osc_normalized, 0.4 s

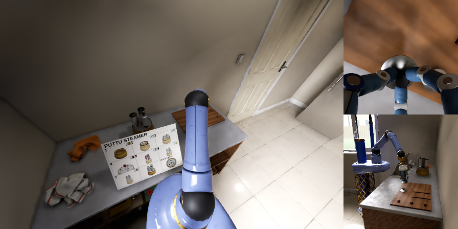R 535 -354 85, 18 -12 -98, 5 -99 13, 15, tips 0 -14 146, 14 8 145, -14 8 146. Base. Camera 15 116 785, 66 -31 -68, -42 -91 0

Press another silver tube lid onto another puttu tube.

[0.032, 0.065, 0.047, -0.015, -0.015, 0.023, 0.99, 0.000, 0.000, 0.000, -0.006, -0.007, -0.006, 0.007, -0.006, -0.010, 0.000, 0.000, 0.000]
